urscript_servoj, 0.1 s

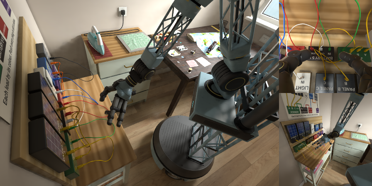R joints -25 24 2 134 -34 -28 -73, 604 360 929, 49 55 -67, -74 67 1, 65, tips 0 -46 171, 30 125 157, 0 43 173, -30 123 159. Torso joints 447. Base. Camera 335 702 1519, 18 -64 -75, -92 -37 10
servoj([-0.4425, 0.4183, 0.0297, 2.3351, -0.5999, -0.4826, -1.2773])
rq_move(146)
set_thumb([0.000, -0.046, 0.171])
set_index([0.030, 0.125, 0.157])
set_middle([0.000, 0.043, 0.173])
set_ring([-0.030, 0.123, 0.159])
set_torso([0.447])
set_base([0.000, 0.000, 0.0000])

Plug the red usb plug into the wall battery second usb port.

servoj([-0.4391, 0.3337, 0.0389, 2.4074, -0.6097, -0.4678, -1.2614])
rq_move(113)
set_thumb([0.000, -0.056, 0.175])
set_index([0.030, 0.124, 0.157])
set_middle([0.000, 0.056, 0.178])
set_ring([-0.030, 0.127, 0.155])
set_base([0.000, 0.000, -0.0002])
